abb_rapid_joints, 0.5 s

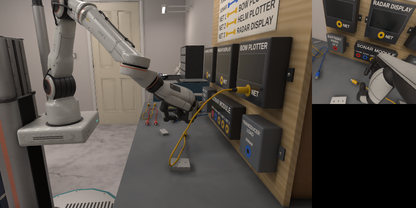R joints 41 19 110 -103 -51 121, 581 -229 929, 12 38 -92, 99 -12 8, 15, tips 24 41 155, 24 92 157, 9 62 105, -14 57 94, -30 55 84. Torso joints 456. Base. Camera 449 -959 1175, 5 97 -23, 100 -5 -1
MoveAbsJ [41.2,19.4,109.5,-103.3,-51.2,121.1], vmax, fine, tool0;
g_MoveTo 14.9;
Set_thumb [24.4,41.0,154.7];
Set_index [24.2,92.5,156.8];
Set_middle [9.0,62.0,104.9];
Set_ring [-13.6,56.7,93.5];
Set_little [-30.3,54.9,84.3];
Set_torso [456.2];
Set_base [0.0,0.0,0.0];

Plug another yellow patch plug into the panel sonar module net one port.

MoveAbsJ [41.7,22.5,112.0,-100.0,-48.3,124.7], vmax, fine, tool0;
g_MoveTo 15.2;
Set_thumb [24.5,41.5,155.1];
Set_index [24.1,91.9,156.7];
Set_middle [8.9,62.3,104.3];
Set_ring [-13.7,56.7,93.6];
Set_little [-30.4,55.8,83.6];
Set_base [-0.1,0.0,0.0];
